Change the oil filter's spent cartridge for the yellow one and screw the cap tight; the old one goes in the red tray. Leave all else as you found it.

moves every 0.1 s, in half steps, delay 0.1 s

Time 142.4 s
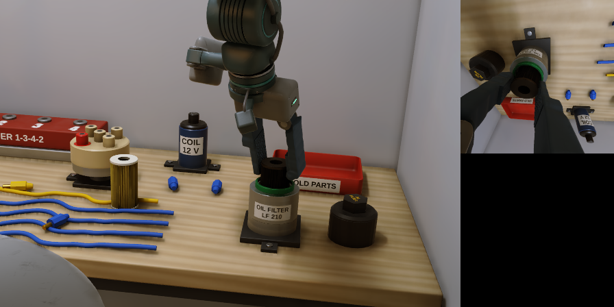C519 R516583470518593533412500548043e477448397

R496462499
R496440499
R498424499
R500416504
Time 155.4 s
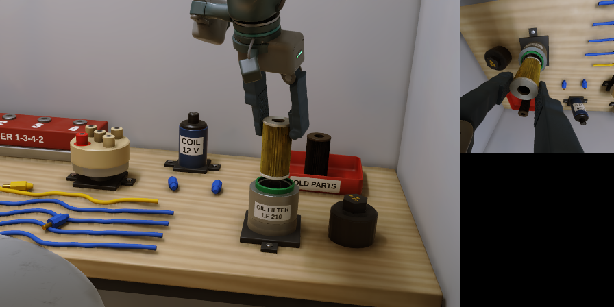C519 R516568470515594529412500547043e473441391

R499512497
R499518497
R498518499
R496524499
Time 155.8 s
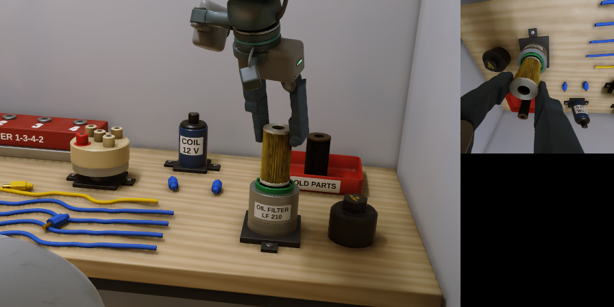C519 R516571470515595529412500547043e474442392

R497534497
R497542497
R497544497
R496536499
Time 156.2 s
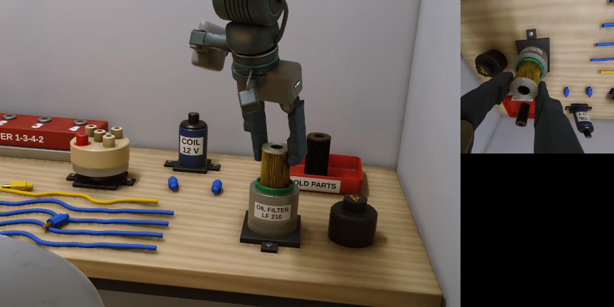C519 R516579470515594529412500547043e476446395

R497526497
R497512497
hold
hold
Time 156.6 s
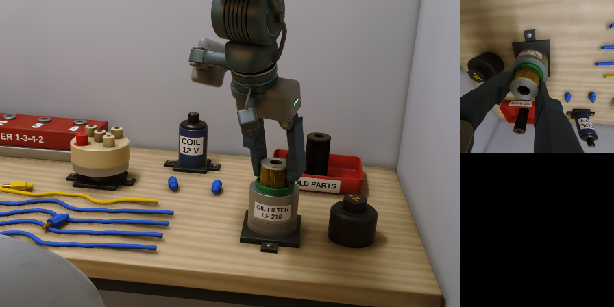C519 R516584470516594529412500547043e477449398

R496500499500502500526
hold
hold
hold
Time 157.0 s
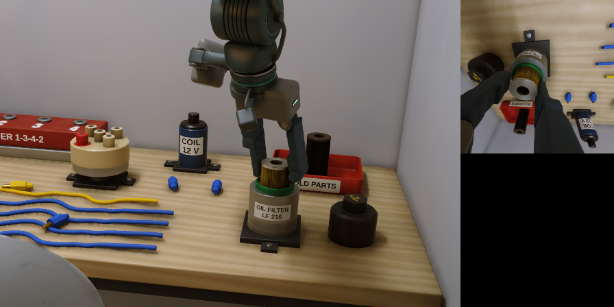C519 R516584470516594529412500548057e477450398

R499496497
hold
R495486496
R488470493
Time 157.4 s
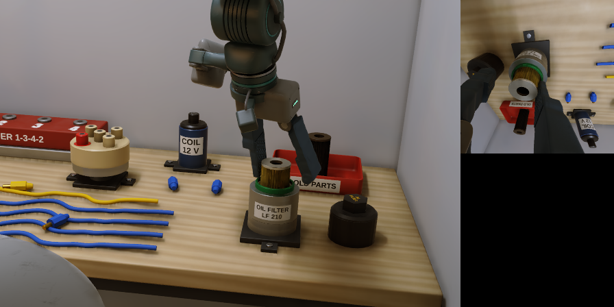C519 R516584470516594529412500548070e477450398

R488450487498496499510
R493432480494490498500
R512440475488474497514
R539468477479452498500
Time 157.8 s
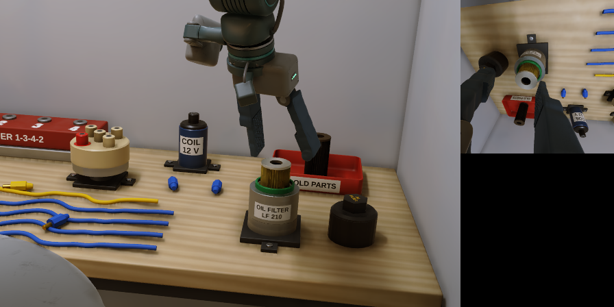C519 R515573467515595527410502543077e474443393

R559496480473436498500
R569508482470428499500
R572510477472426500505
R573512473475424503500
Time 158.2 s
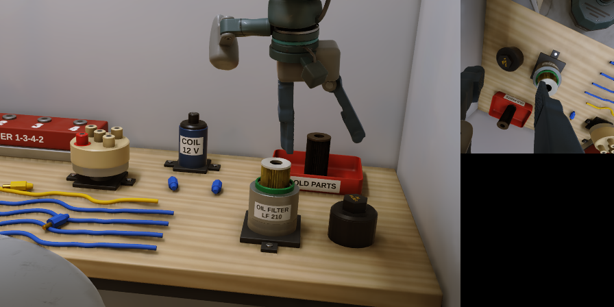C519 R528573463507599513400507495087e481447393

R565526472479424505500
R556546473486428503500
R539556477491440501500
R519552484496458500500
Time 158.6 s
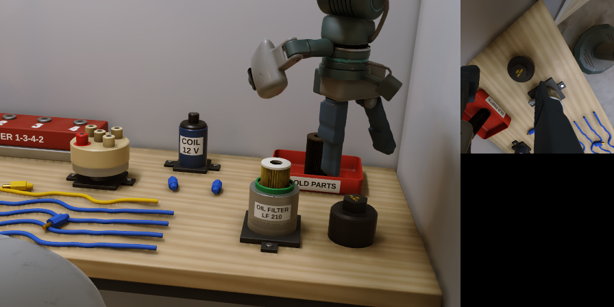C519 R542581457500600501417501444089e492458396

R504534491498476499500
hold
R498498499501498498500
R498496499
